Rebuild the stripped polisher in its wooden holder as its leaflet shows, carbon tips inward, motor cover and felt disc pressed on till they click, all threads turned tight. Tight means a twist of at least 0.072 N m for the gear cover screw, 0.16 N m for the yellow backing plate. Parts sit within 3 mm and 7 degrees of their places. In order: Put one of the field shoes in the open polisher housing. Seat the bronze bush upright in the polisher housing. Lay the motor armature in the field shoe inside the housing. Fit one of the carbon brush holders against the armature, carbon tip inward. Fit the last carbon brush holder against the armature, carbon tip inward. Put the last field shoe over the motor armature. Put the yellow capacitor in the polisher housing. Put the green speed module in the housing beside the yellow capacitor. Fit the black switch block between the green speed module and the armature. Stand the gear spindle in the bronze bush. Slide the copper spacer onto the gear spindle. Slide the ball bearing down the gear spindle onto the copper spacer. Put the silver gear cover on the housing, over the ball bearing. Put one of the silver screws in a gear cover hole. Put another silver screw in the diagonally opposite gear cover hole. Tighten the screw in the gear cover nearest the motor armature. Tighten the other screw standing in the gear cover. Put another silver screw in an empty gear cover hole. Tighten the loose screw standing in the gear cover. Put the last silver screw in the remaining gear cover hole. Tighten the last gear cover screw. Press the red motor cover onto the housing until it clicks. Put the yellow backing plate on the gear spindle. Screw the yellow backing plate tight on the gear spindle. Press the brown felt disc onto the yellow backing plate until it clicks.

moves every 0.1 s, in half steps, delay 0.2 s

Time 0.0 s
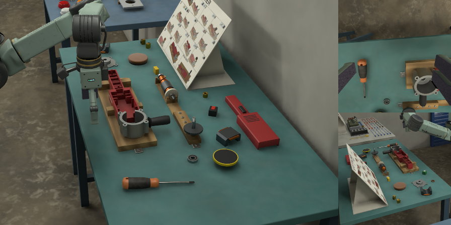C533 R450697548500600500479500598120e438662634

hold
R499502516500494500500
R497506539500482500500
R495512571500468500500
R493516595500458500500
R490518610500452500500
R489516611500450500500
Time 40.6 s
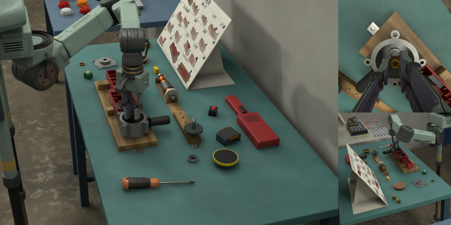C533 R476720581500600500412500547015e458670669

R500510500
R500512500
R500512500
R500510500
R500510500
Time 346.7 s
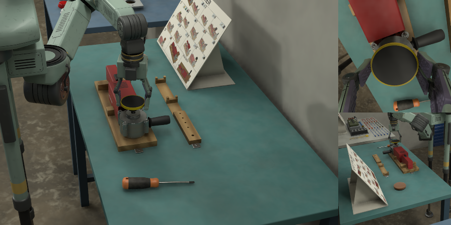C533 R476710581500600500600500494073e433656660

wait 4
R500496500500548500500
R500498500500598500500
R502498501498622499500e566586516
R502498501498622499500e552566509
R502498501500624500500e522528503
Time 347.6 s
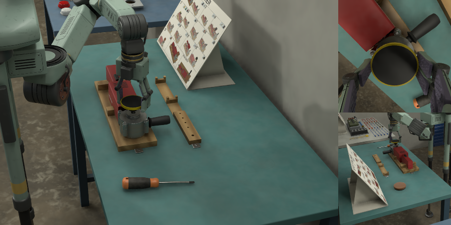C533 R476710581500600500588500452072e438662662

R502498501500622500500e502504501
R502498501500624500500e499502502
R502498501500624500500e504506501
R502498501500622500500e504506501
R503498499500622500500e497496501
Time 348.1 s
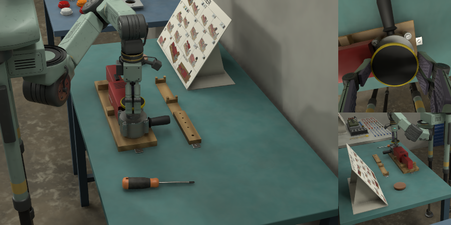C533 R476710581500600500496500400073e444671663

R503498499500622500500e496492499
R503498499500622500500e498496499
R503498499500622500500e500498500
R503498499500624500500e500498500
R503498499500622500500e500498500
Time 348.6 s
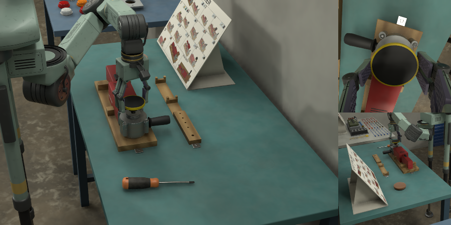C533 R476710581500600500409500458073e444671663

R503498499500622500500e498494499
R503498499500622500500e497492498
R501498498500622500500e498496499
R501498498500624500500e503500499
R501498498500622500500e506502499
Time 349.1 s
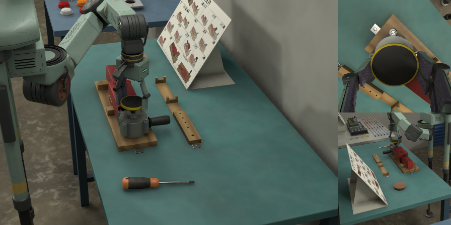C533 R476710581500600500421500562073e444671663

R501498498500626500500e498494499
R501498498500624500500e497492498
R501498498500624500500e500498500
R501498498500608500511e498494499
R500498500500526500500e475466497
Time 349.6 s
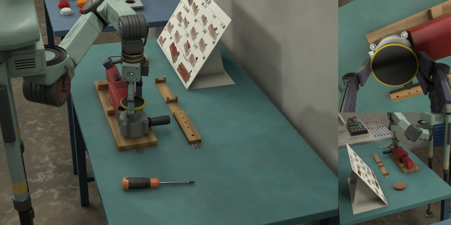C533 R476710581500600500519500598073e444671663

R500498500500436500500
R500498500500386500500e454444493
R500500500500376500500e479476495
R500500500500378500500e496498499
R500500500500378500500e499502502
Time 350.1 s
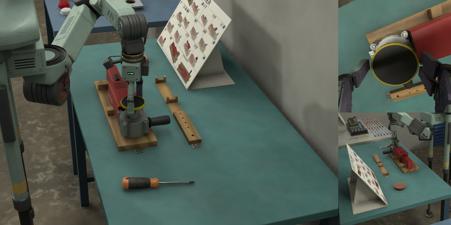C533 R476710581500600500497500600084e438662662

R500500500500374500500e496496499
R500500500500376500500e501502503
R502500501500376500500e501504503
R502500501500378500500e497498501
R500500500500378500500e493494500
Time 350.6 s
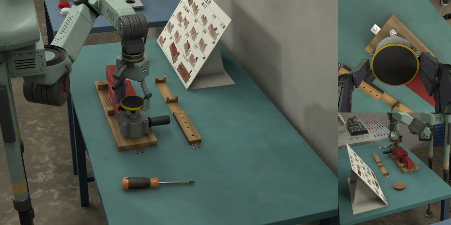C533 R476710581500600500410500543084e437661662

R498500499500378500500e500500500
R500500500500376500500e502504501
R500500500500378500500e499500502
R500500500500376500500e500500500
R500500500500376500500e502502501
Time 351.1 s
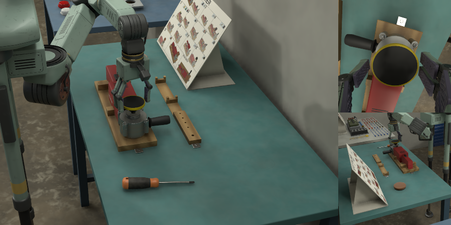C533 R476710581500600500420500439084e437661662

R500500500500376500500e502502501
R500500500500378500500e500500500
R498500499500376500500e498498499
R500500500500376500500e502502501
R500500500500376500500e502502501
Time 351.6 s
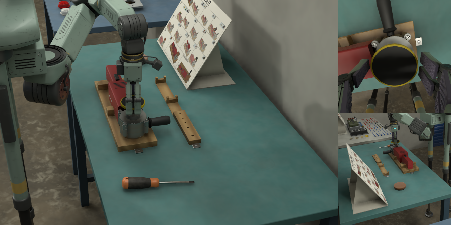C533 R476710581500600500518500402084e436661662

R500500500500376500500e500500500
R500500500500376500500e489486495
R500498500499386502500e488486497
R500500500499426502500e494492498
R500500500500468500500
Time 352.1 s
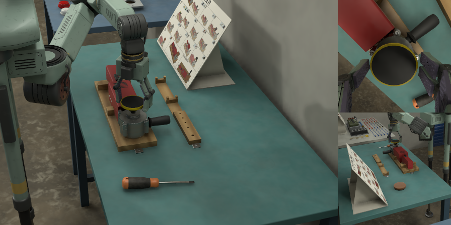C533 R476710581500600500596500471084e436660661

hold
hold
R498500499500550500482
R500500500500598500500e554568513
R502502501500622500500
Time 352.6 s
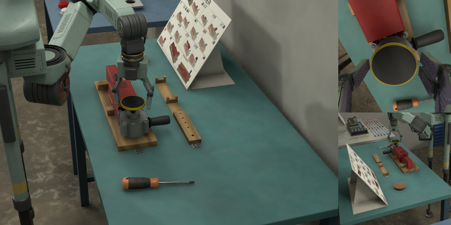C533 R476710581500600500600500492084e435659661

R502502501500622500500e535544505
R500500500500624500500e510510500
R500502500500622500500e500498500
R500502500500626500500e500502500
R500502500500622500490e500500500
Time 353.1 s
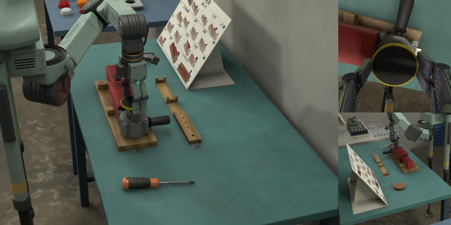C533 R476710581500600500540500408073e444671663

R500502500500624500500e500500500
R500502500500622500500e496496502
R500502500500624500500e494494501
R502502501498624499500e496498502
R502502501498624499500e499504502
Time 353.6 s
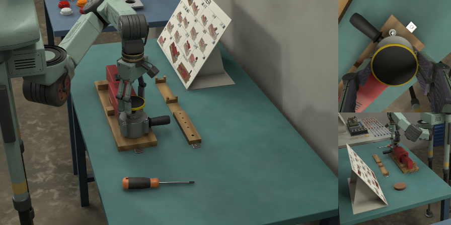C533 R476710581499600500437500423073e444671663

R502502501498624499500e503508502
R502502501500624500500e497500501
R502502501498626499500e497500501
R502502501498622499500e499504502
R503502499500624500500e504504501
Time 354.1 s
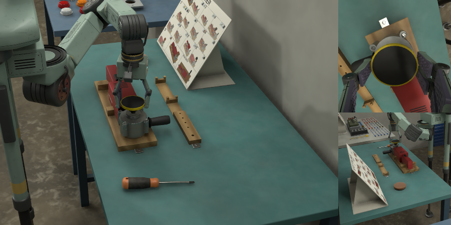C533 R476710581500600500402500522073e444671663

R503502499500624500500e502504501
R503502499498626499500e500504500
R503502499498622499500e499502502
R503502499498624499500e496496499
R503502499498624499500e496496499
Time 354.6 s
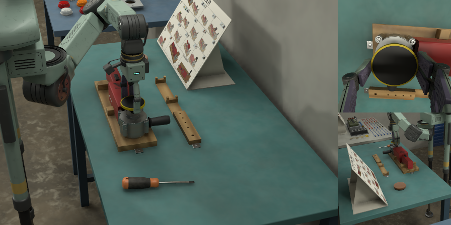C533 R476710581500600500475500597073e445671663

R503502499498608499511e504510501
R503500499500526500500
R501500498500436500500e460448494
R500498500500386500500
R500500500498376499500e465460495
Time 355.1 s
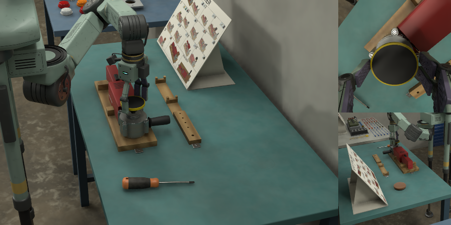C533 R476710581500600500540500592083e444671663

R500500500498378499500e490494500
R502502501498376499500e499502502
R500500500500376500500e497498501
R500498500499378502500e500500500
R500500500499378502500e502504501
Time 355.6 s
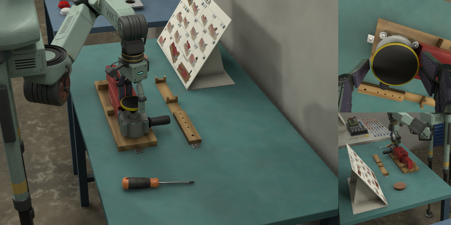C533 R476710581500600500436500577084e437661662

R502500501500374500500e502504501
R500500500500376500500e500502500
R500500500500376500500e503504502
R500500500500376500500e503504502
R500500500500376500500e500502500
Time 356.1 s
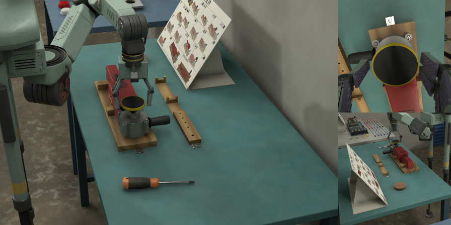C533 R476710581500600500402500479084e437661662

R500500500500374500500e496496499
R499500502500376500500e502502501
R497500501500378500500e502502501
R498500499500376500500e498498499
R500500500500376500500e495492497
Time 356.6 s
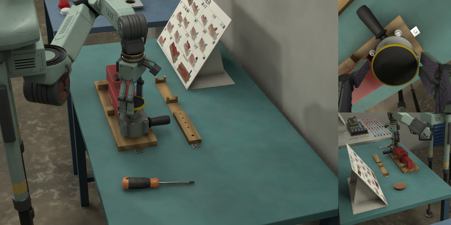C533 R476710582500600500474500403084e437662662

R500500500499378502500e500500500
R500500500499376502500e503502499
R500500500500378500500e501500498
R500500500500378500500e497496498
R500500500500384500500e481474492
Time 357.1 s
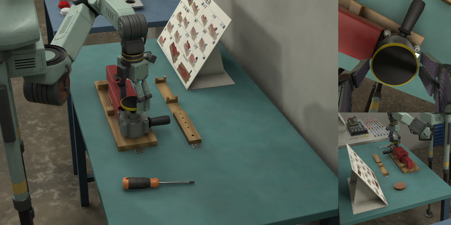C533 R476710581500600500575500434084e436661662

R500500500500426500500
R500500500500470500500
hold
hold
R500500500500550500482
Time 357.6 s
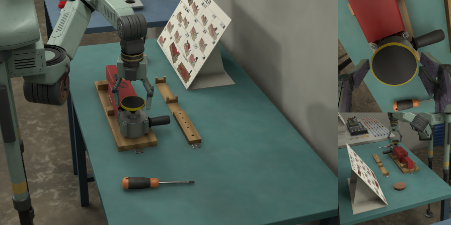C533 R476710581500600500600500494084e433657661

R498500499500598500500e555570516
R500502500500620500500
R502502501500624500500e549558507
R502500501501624498500e522522500
R502500501501626498500e506504499
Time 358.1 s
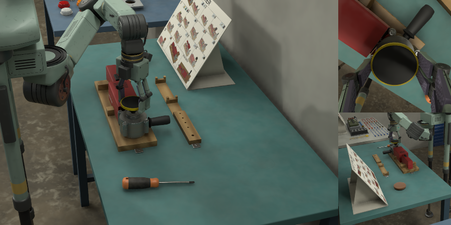C533 R476710581500600499576500435073e441668663

R502500501500624500500e503502499
R502500501500624500490e496494499
R502500501500620500500e496494499
R503500499500622500500e501498498
R503500499500624500500e504504501
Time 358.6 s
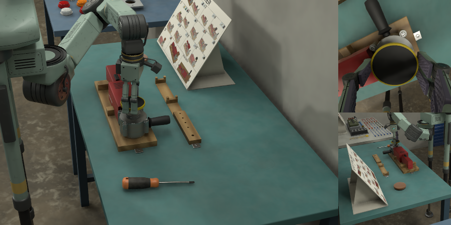C533 R476710581500600500475500403073e444671663

R503500499498622499500e503504499
R503500499498622499500e502504501
R503500499498622499500e497498501
R503500499498622499500e496494499
R503500499498624499500e496496499
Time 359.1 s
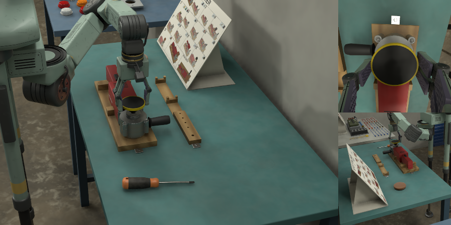C533 R476710581499600500402499478073e445672663

R503500499498624499500e497498501
R503500499498624499500e500500500
R501500498498622499500e500502500
R501500498498622499500e503506499
R501500498498624499500e504508501
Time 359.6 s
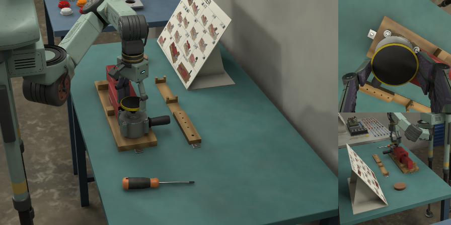C533 R476710581499600500436500577073e444671663

R501500498498622499500e497500501
R501500498498622499500e499502502
R501500498498606499511e493496500
R501500498498528499500e470466498
R500500500500438500500
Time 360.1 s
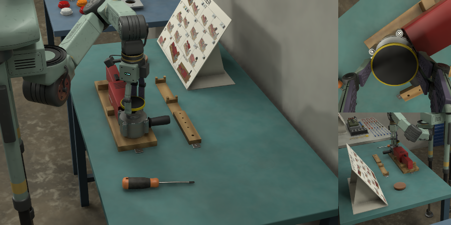C533 R476710581500600500539500592073e445672663

R499500502500384500500e452442492
R500500500498376499500e478478497
R502500501497378501500e496500502
R502500501499378502500e499500502
R500500500500378500500e496496499
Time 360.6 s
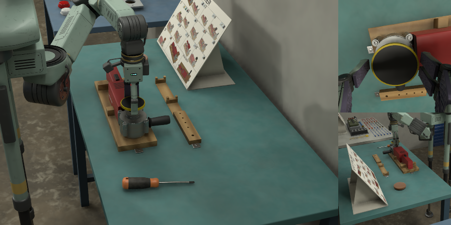C533 R476711581500600500476500597084e437662662

R500500500500374500500e502504501
R500500500500376500500e503506502
R500500500500378500500e500500500
R500500500500376500500e494494498
R500500500500376500500e499500502
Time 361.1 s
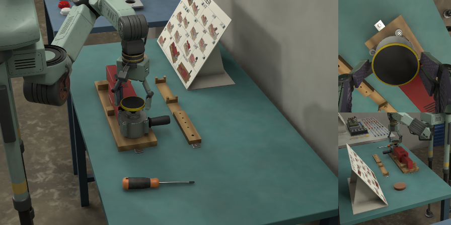C533 R476711581500600500403500522084e437662662

R499500502500376500500e502502501
R500500500500376500500e500500500
R500500500500376500500e496496499
R500500500500378500500e500500500
R500500500500374500500e503504502
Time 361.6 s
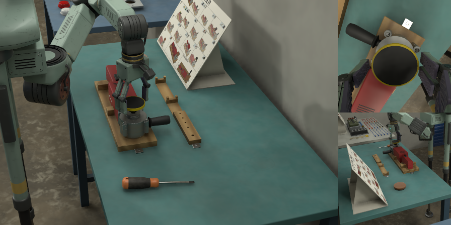C533 R476711581500600500435500424084e436661662

R500500500500376500500e503504502
R498500499500376500500e500500500
R498500499500376500500e498498499
R500500500500378500500e502504501
R500500500499378502500e502504501
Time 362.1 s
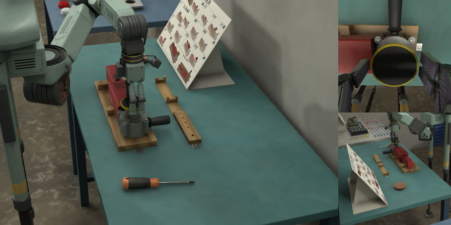C533 R476711581500600500539500408084e437661662

R500500500499376502500e488484497
R500500500500384500500e486482495
R500500500500424500500e495492497
R500500500500472500500
hold
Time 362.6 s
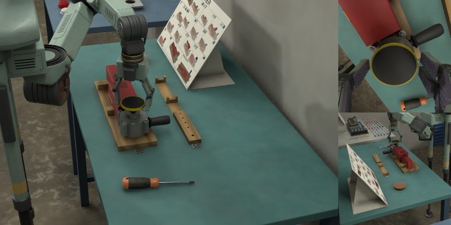C533 R476711581500600500599500489084e435659661

hold
R500500500500550500482e529536508
R500500500500598500500
R500502500500620500500e554568510
R500500500500622500500e532540503
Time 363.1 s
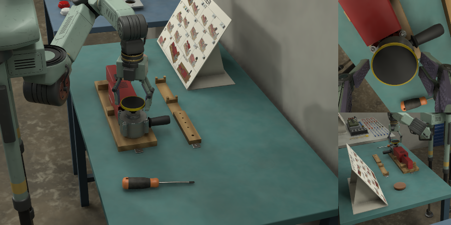C533 R476710581500600500596500472082e437662662

R500500500500622500500e514516500
R500502500500624500500e504506501
R500502500500626500500e502502501
R500502500500624500490e497498501
R500502500500622500500e494494501
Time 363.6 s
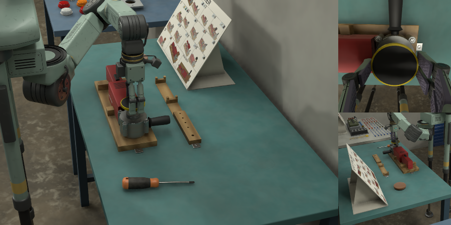C533 R476710581500600500518500402073e444671663

R502502501500622500500e494496501
R502502501500622500500e497498501
R502502501500622500500e499502502
R502502501498624499500e502504501
R502502501498624499500e503508502
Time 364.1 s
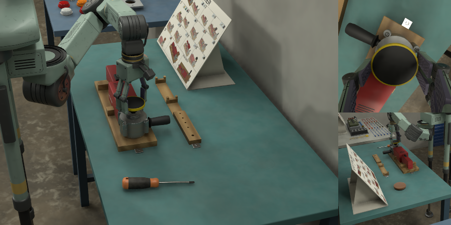C533 R476711581500600500421500438073e444671663

R502502501500622500500e497498501
R503502499500622500500e496494499
R503502499500624500500e500500500
R503502499500622500500e504504501
R503502499500624500500e504504501
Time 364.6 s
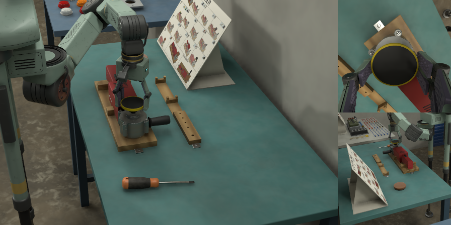C533 R476711581500600500410500543073e444671663

R503502499500622500500e500498500
R503502499498622499500e499500502
R503502499498624499500e500502500
R503502499500624500500e497496501
R503502499498608499511e503506499
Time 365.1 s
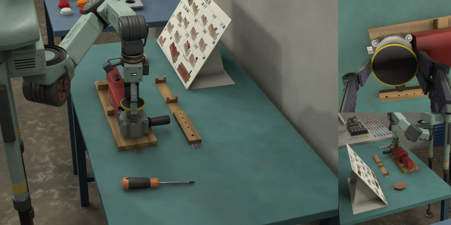C533 R476711581500600500497500600073e445671663

R503502499498524499500
R501500498500436500500e462450496
R500498500502386501500e451432490
R500498500500376500500e466458493
R500500500498376499500e484486499
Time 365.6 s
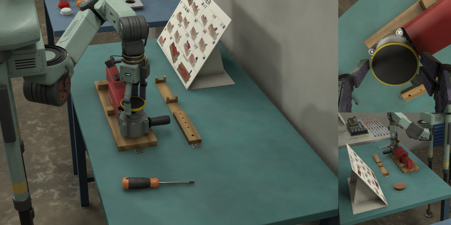C533 R476711581500600500520500598084e442668663

R499502502500376500500e492496502
R500500500500376500500e499500502
R500500500500374500500e502504501
R502500501500376500500e502504501
R500500500500376500500e499500502
